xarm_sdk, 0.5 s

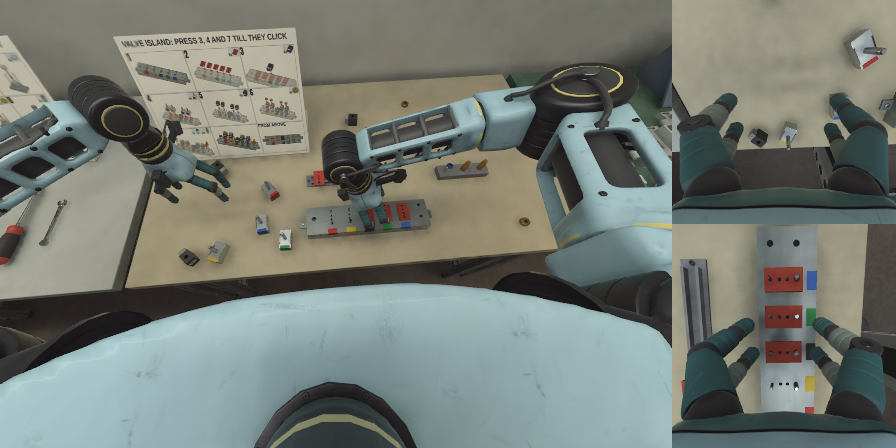R 361 -130 68, 0 -42 -91, -100 0 0, 60, tips 19 -38 131, 19 38 131, -19 38 131, -19 -38 131. L 416 285 123, 1 -1 -100, -6 -100 1, 96, tips 19 56 131, 19 -57 131, -19 -57 131, -19 57 131. Base. Camera 112 -3 570, 39 -4 -92, -9 -100 0
right.set_servo_cartesian([361.2, -130.2, 68.0, -179.9, -25.1, -90.0])
right.set_gripper_position(456)
right.move_thumb(18.6, -38.3, 131.2)
right.move_index(18.6, 37.9, 131.3)
right.move_middle(-18.6, 38.1, 130.7)
right.move_ring(-18.6, -37.6, 130.7)
left.set_servo_cartesian([415.6, 284.7, 123.0, 179.7, -0.8, -3.2])
left.set_gripper_position(733)
left.move_thumb(18.6, 55.8, 131.4)
left.move_index(18.6, -56.8, 131.5)
left.move_middle(-18.6, -56.7, 131.5)
left.move_ring(-18.6, 56.7, 131.5)
base.move(0.0, 0.0, 0.0)

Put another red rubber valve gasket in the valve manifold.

right.set_servo_cartesian([373.5, -265.3, 124.9, -180.0, -19.5, -89.9])
right.set_gripper_position(460)
right.move_thumb(18.6, -38.5, 131.2)
right.move_index(18.6, 38.3, 131.3)
right.move_middle(-18.6, 38.5, 130.7)
right.move_ring(-18.6, -38.0, 130.7)
left.set_servo_cartesian([452.7, 159.9, 109.4, 179.8, -11.4, -41.3])
left.set_gripper_position(478)
left.move_thumb(18.6, 40.1, 131.4)
left.move_index(18.6, -39.6, 131.5)
left.move_middle(-18.6, -39.6, 131.5)
left.move_ring(-18.6, 39.5, 131.5)
base.move(0.1, 0.2, 0.0)
